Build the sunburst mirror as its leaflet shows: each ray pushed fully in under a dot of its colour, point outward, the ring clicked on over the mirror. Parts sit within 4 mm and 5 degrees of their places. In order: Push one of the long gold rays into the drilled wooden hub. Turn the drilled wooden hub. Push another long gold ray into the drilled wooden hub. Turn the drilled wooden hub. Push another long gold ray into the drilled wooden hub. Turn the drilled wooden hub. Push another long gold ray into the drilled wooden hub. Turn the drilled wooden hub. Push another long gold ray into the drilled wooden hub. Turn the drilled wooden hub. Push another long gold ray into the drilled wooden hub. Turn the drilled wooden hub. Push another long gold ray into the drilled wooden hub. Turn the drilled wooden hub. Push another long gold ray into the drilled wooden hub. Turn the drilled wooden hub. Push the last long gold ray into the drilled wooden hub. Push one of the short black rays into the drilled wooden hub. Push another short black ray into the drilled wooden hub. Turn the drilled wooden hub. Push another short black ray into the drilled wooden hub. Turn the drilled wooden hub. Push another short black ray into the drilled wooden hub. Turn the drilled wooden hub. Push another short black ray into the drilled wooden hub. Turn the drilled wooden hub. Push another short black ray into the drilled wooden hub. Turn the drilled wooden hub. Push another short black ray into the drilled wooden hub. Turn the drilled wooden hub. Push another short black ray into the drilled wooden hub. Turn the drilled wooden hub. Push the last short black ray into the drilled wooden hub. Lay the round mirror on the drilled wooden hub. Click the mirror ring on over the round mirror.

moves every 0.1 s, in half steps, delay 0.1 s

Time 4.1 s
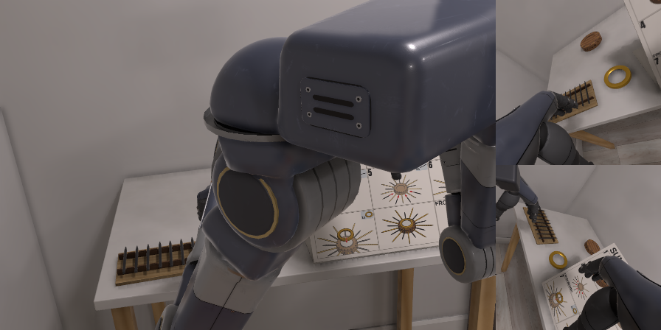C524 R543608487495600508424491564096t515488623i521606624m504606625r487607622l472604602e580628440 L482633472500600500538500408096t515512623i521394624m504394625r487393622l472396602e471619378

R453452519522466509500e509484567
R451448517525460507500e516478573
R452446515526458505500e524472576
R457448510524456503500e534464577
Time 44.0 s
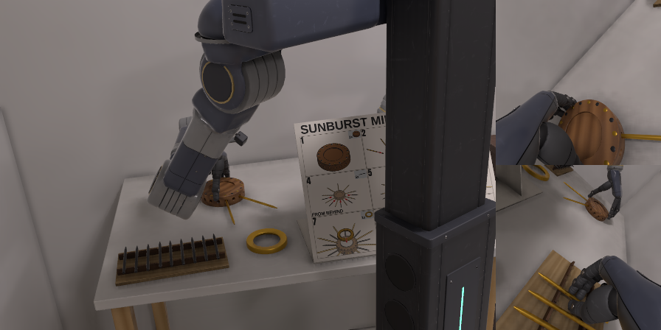C524 R568664605499600500401499490003t515538626i524556626m507555626r490540566l478539559e637582555 L467664587500600500485500401096t516517620i521389622m504390624r488396622l472398604e456614484

Rt501509497i499497499m499496498r500500499
Rt501514494i498495497m499494496r500500497l501500497 Lt497490502
Rt501516494i498493497m500493496
R500498498500502500500r500500497
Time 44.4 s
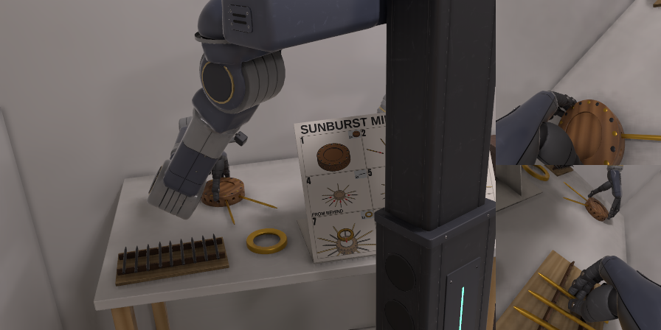C524 R568664605500600500401500490002t515539625i524556626m506555626r490540564l479539558e637582555 L467664587500600500485500401096t515518620i521389622m504390624r488396622l472398604e456614484

Rr500500497l501501497
Rm499493497
Rr500500497
Rr500501497l500500498
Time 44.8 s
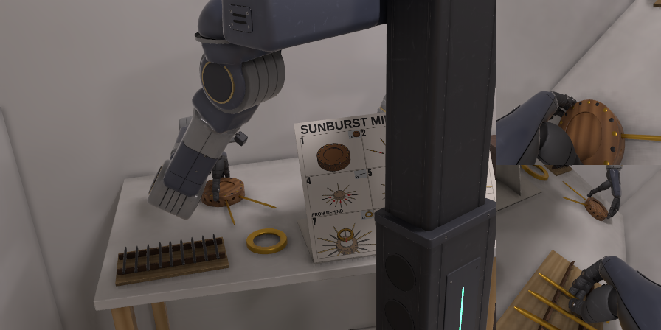C524 R568664605500600500400499491001t515539625i523556626m507555626r490540560l479540554e637582555 L467664587500600500485500401096t515518620i521389622m504390624r488396622l472398604e456614484

hold
R498494498r500501497l500501498 L500502498500504500500
R498486498 L500502498500510500500
R493474493e505478507 L500502496500516500500
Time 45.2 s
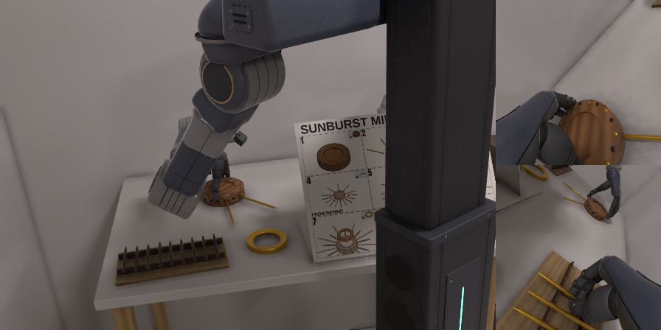C524 R568663605500600500400500491001t515539625i523556626m506555626r490541557l479541552e637581555 L467664587500600500482500402096t515518620i521389622m504390624r488396622l472398604e456614484

R484460486500498500500r500501499l500501499 L500502496500520502500t496491502
R465460475500490500500 L499502496500524502500
R444470465500482500500 L499502496500528500500e484484512
R431482459500478500500t501514495r500501499 L499502496500530500500
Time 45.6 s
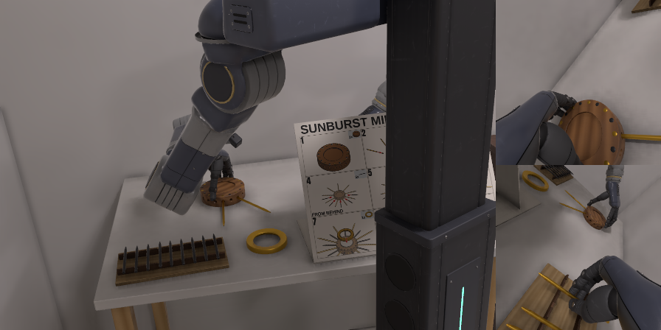C524 R561655600500600500401500484001t515539625i523556626m506555626r490542556l478541551e637576558 L467664587500600500466500406096t515518620i521389622m504390624r488396622l472398604e453611486

R427494457500476500500e469498536 L499502496500532500500
R427500455500474500500e463500540 L500502496500532500500
R427502455500476500500e459504539 L500502496500532500500
R427502453500476500500e455510537 L499502496500532500500i499513504
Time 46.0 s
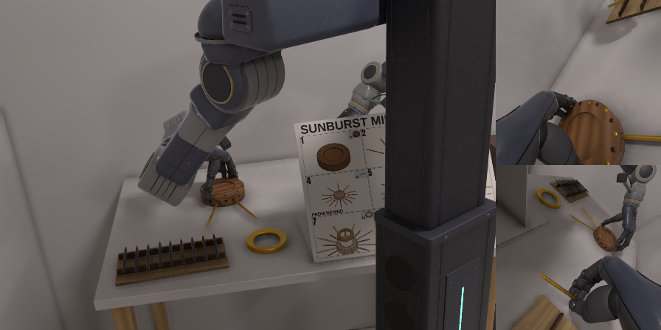C524 R543655590500600500407500463001t515539625i523556626m506555626r490543556l478542551e630576566 L467664587500600500443500418096t515518620i521389622m504390624r488396622l472398604e452608490

R427502453500476500500e449508538 L499502496500530500500
R427500455500476500500e443508539 L499502496500528500500
R427502457500476500500e439508539 L500502496500526500500
R427502455500476502500e435508536 L500502496500522500500
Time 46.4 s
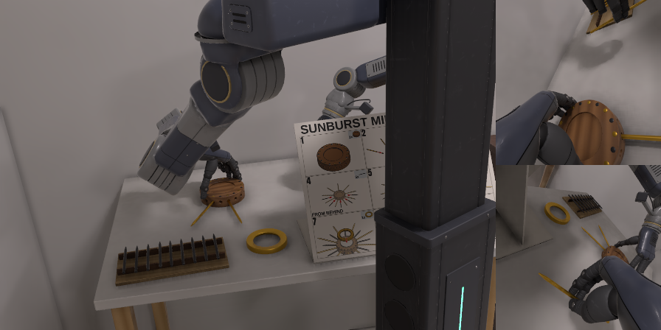C524 R529656582500600500414500449001t515539625i523556626m506555626r490543556l478542551e617578575 L467664587500600500429500429096t515518620i521389622m504390624r488396622l472398604e452605495

R429502455500476502500 L499502496500516500500
R429502455502476500500 L499502496500510500500
R427504455502476500500
R429510457500476500500e417512520 Lt497491502i499512504m501508502
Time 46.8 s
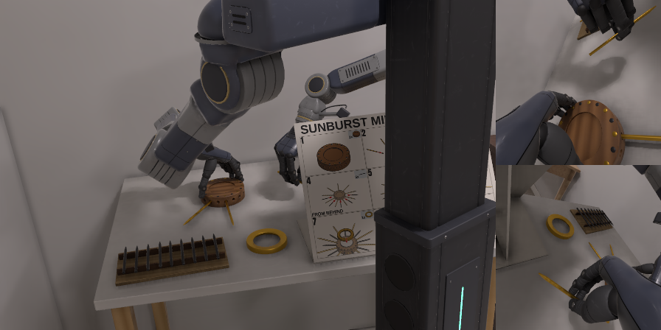C524 R513657572500600500425500434001t515539625i523556626m506555626r490543556l478542551e602580581 L467664587500600500424500435096t515518620i521389622m504390624r488396622l472398604e452603496

R433516459500476502500e416512514
R440520464500480502500 L500502496
R449522471500486500500
R462520479500492500500
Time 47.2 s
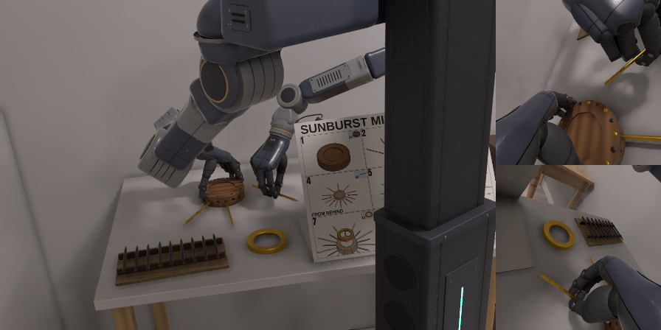C524 R498662564500600500437500423001t515539625i523556626m506555626r490543556l478542551e585583582 L467664587500600500424500435096t515518620i521389622m504391624r488396622l472398604e452603496

R474516485 L500502496500502500500
R487510492
R497504496502500502500
R500500498
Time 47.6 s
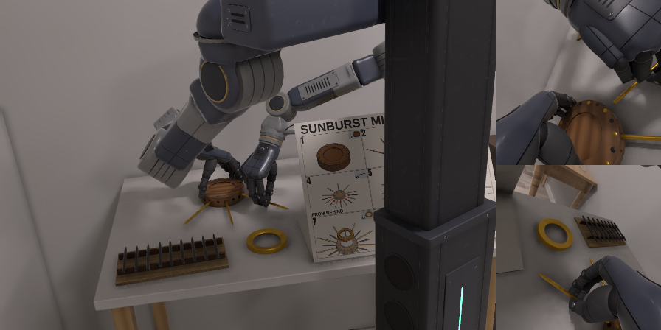C524 R496664563500600500437500422001t515539625i523556626m506555626r490543556l478542551e581586582 L467664587500600500424500435096t515518620i521389622m504391624r488396622l472398604e452603497

hold
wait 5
R500500500
R500504502500498498500 Lt498492501r501504501
R498508502
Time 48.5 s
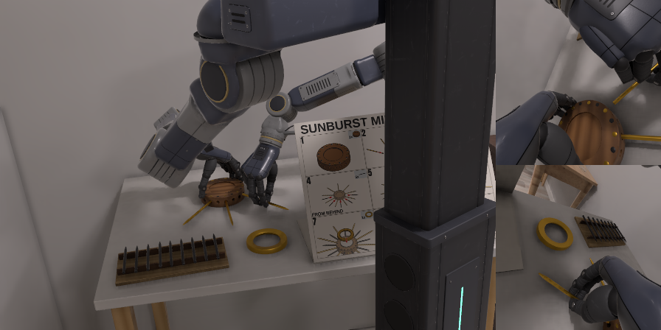C524 R496664563500600500437500422001t515539625i523556626m506555626r490543556l478542551e581586582 L467664587500600500424500435096t515518620i521389622m504391624r488396622l472398604e452603497

R496508501500496500500
R498504502498496500500
R498502504
R498502504500498498500
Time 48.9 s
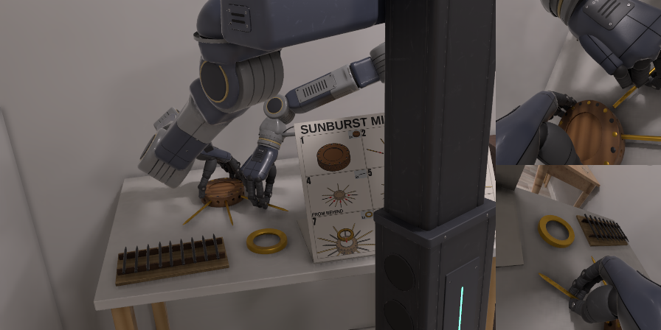C524 R495666564500600499439499421001t515539625i523556626m506555626r490543556l478542551e579587581 L467664587501600500424501435096t515519619i521390622m504391624r488397622l472398604e452603496

R496500503
R493500505500498500500
R491500505
R491498505
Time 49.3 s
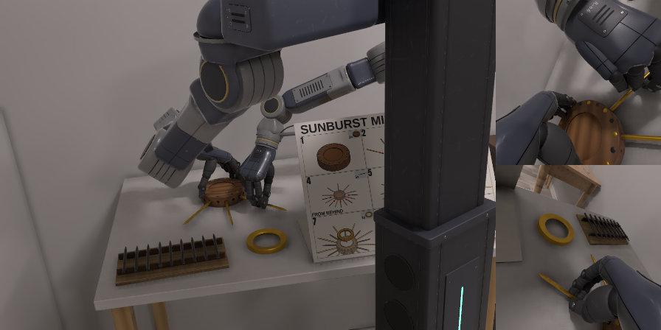C524 R494666566501600499440500420001t515539625i523556626m506555626r490543556l478542551e577587581 L467664587501600500424501435096t515519619i521390622m504391624r488397622l472398604e452603496

R491498505
R491498505e486494502
R493500505
R493500505
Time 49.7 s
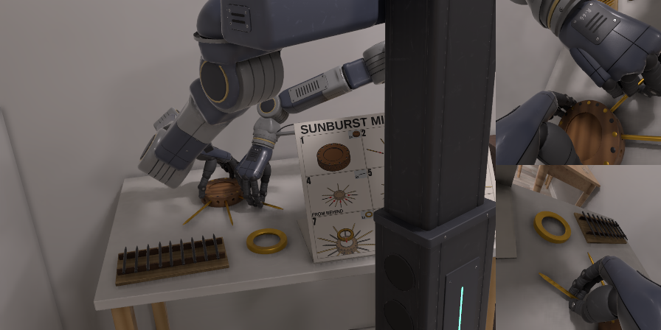C524 R492666567501600499440500420001t515539625i523556626m506555626r490543556l478542551e574586581 L467664587501600500424501435096t515519619i521390622m504391624r488397622l472398604e452603496

R491498505t500513495i499494497
R491498507
R491498505
R491498505
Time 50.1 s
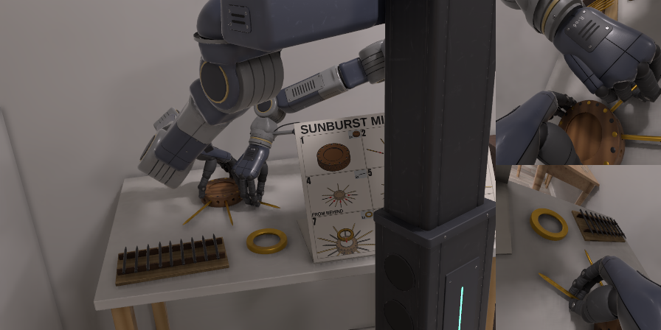C524 R490666569501600499440500420001t514539624i523556625m506555626r490543556l478542551e572587581 L467664587501600500424501435096t515519619i521390622m504391624r488397622l472398604e452603496

R493498505
R496500503
hold
hold
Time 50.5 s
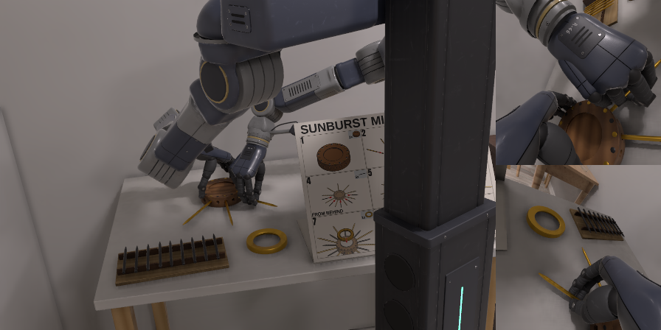C524 R488666570501600499441500420001t514539624i523556625m506555626r490543556l478542551e571587580 L467664587501600500424501435096t515519619i521390622m504391624r488397622l472398604e452603496

R500498500t500513496i500494499
Rt500506498i500497499m500497498
Rt500499500i499500500m500501500
Rt500498500i499502500m500502500
Rt500497500i499503500m500503500
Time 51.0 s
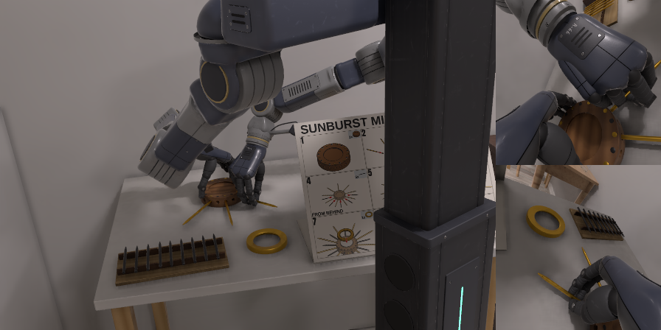C524 R488666570501600499440500420004t515537625i523557625m507557626r490543556l478542551e571587580 L467664587501600500424501435096t515519619i521390622m504391624r488397622l472398604e452603496

Rt500497500i500503500m500503500
hold
Ri501500500r500500503l500500503
Rr500499504l500499503
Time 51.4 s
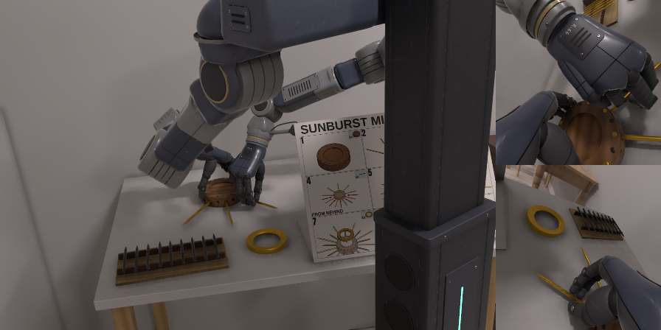C524 R488666570501600499440500420010t514535625i523559625m507559626r490543556l478542551e571587581 L467664587501600500424501435096t515519619i521390622m504391624r488397622l472398604e452603496

R500494498r500498507l501498506 Li499511504m501506501r500503501
R500486498i500501500r500499504
R515474492500504500500i500501500r499500504l500500503
R538464483500508500500r500500502l500500502e551478514
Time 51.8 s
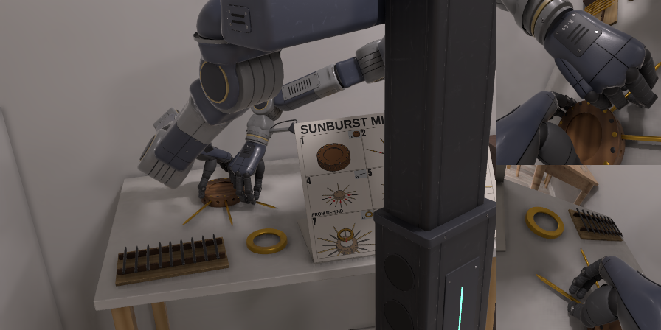C524 R490662569501600499439500421010t515535625i524560625m507559626r490541563l479540557e573585581 L467664587501600500424501435096t515518619i521389622m504391624r487397622l472398604e452603496

R564460488500514500500r500500502l500500502e579472516
R583462500500520500500r500500502e600476506 Li499510503r500502501
R591472517500524500500r500500502e607482495 Lt499496501i500505502m501503500r500501500
R591484532500526500500r500499501e603486485 L498500498t501500500i500499500m500499500r500499500
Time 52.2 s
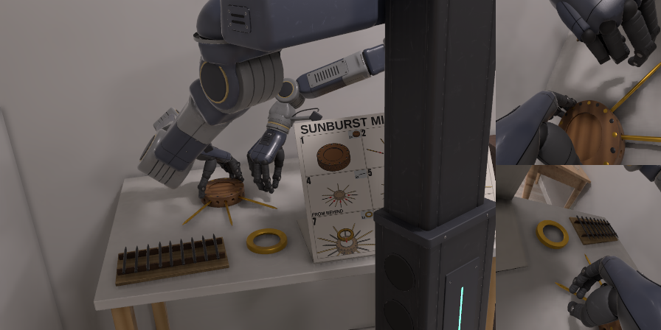C524 R506655570500600500429500430010t515535625i524560625m507559626r490541565l479540559e594580583 L467664587501600500424501436096t515519619i521390622m504391624r487396623l472398604e452603496

R590494541500526500500r500499501e596490478 L498496498500496502500t500501499i500498499m500498499r500498499l500499499
R589498545500526500500e588492471 L500488498500490502500t499503498i500496498m500497498r500497499l500498499
R589498547500526500500e581494466 L500488496500478502500t500503498i500496497m500496497r500496498l500496498
R589498545500526498500e575492461 L499494496500464500500t501508496i500487491m500490493r501491495l500486490
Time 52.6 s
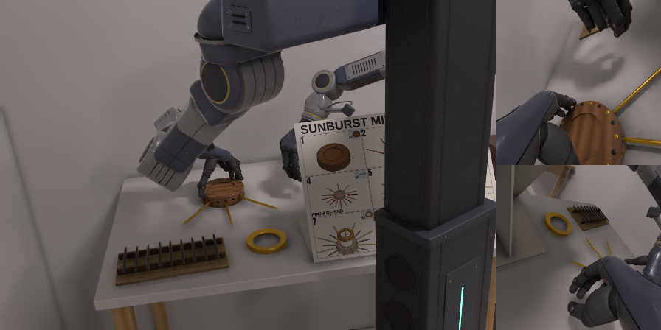C524 R528655581500600500415500448010t515535625i524560625m507559626r490540566l479540559e615578576 L467662587500600500432500427096t515522617i521388622m504387622r487393621l472396603e451605494

R587498545500526498500e565494460 L499498496500454500500t499505497i500488492r500487492
R587498547500526500500e562494457 L500498498500452500500t500503498r500488493
R587498547500526500500e556494457 L502498498500452500500i500500499l500495496
R589498547500526500500e548494458 L500498500500450500500r500497498l499497497
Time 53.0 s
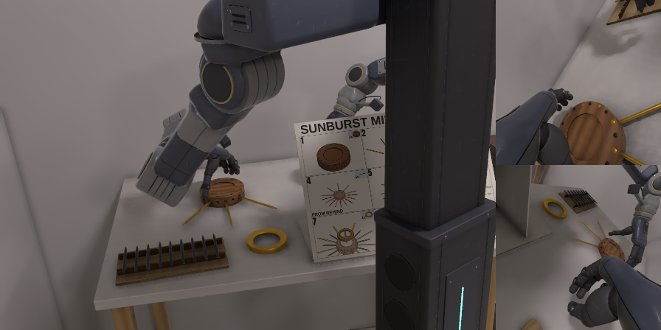C524 R547654592500600499406499466010t515535625i524560625m507559626r490540566l479540559e630576566 L467662587500600500463500407096t515527615i521378615m504379616r487380614l472385594e452610487

R587498547500526498500e541496459 L500502498500458500500
R587498545500526498500e535498462 L500508498502470500500
R583500543500524500500e528498467 L500510498502482500500l500499499
R576500540502522500500 L500506496500492500500t500499501i500503502m500501501r500501501
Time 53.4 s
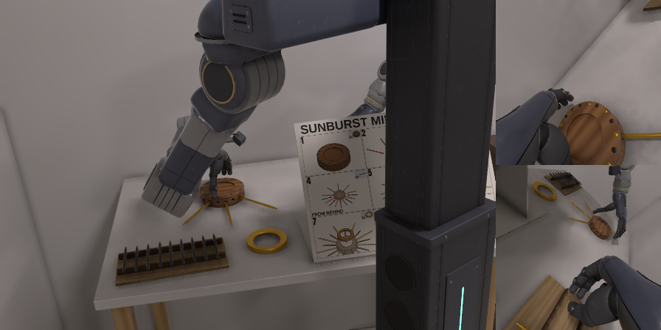C524 R566655602499600499401499484010t515535625i524560625m507559626r490540566l479540559e638575557 L467664587500600500483500402096t515527615i521380615m504379616r487379613l471383592e454613484

R561504532502516498500 L500502498t500493505i500511507m500510507r500509506l501507506
R544508522500508498500 L498500498500498500500t500488507i500513508m500513508r500512508l501509508
R525508513 Li500514507m500513507r500512507l500510508
R509504505 L498500498500498500500t500496502i500512504m500514503r500513504l500510507
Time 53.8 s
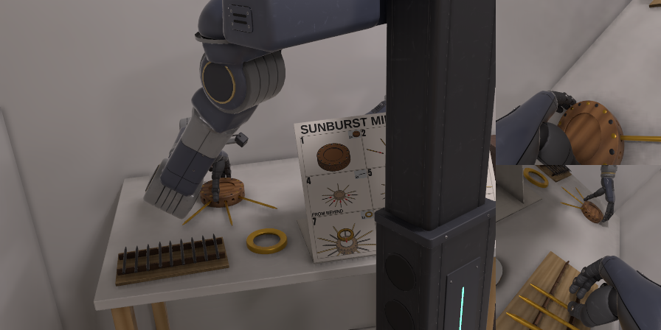C524 R575656607500600500400500490010t515535625i524560625m507559626r490540566l479540559e640577554 L467664587500600500484500401096t515521619i521389622m504390624r487390620l472391599e455613484

Lt500500498i500504501m500500499r500505501l500506504
L500500496t500493501i500505502m500499499
Lt501484504i500506502m500499499
Lm500502500r500499500
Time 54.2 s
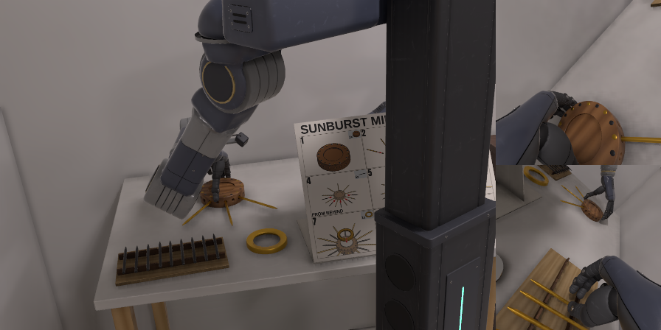C524 R575656607500600500401500490010t515535625i524560625m507559626r490540566l479540559e640577554 L467664587500600500484500401096t515519619i521390622m504390623r487395621l472397603e455613484

Lt500487504i499513504m500507502r500502500l500501501
Lt499490502i499515505m501509502r500505501
R500502498 Lt498490502
R499516496 Lr501505501
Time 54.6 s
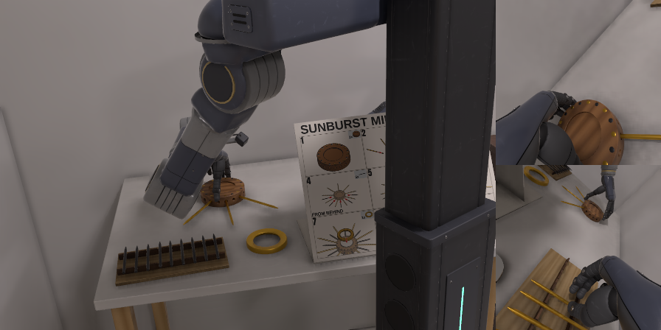C524 R575657607500600500401500490010t515535625i524560625m507559626r490540566l479540559e640577554 L467664587500600500484500401096t516517620i521389622m504390623r487396621l472398604e455613484

R497528496e492514503
R499528496e491514505
R500524498e494512501
R500516498e494510501
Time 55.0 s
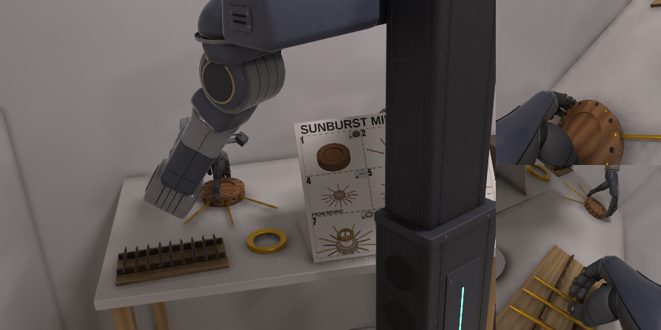C524 R575663606500600500401500490010t515535625i524560625m507559626r490540566l479540559e638580554 L467664587500600500484500401096t516517620i521389622m504390623r487396621l472398604e455613484

R498510498e496506501
Re498504500
Lt497490503
hold
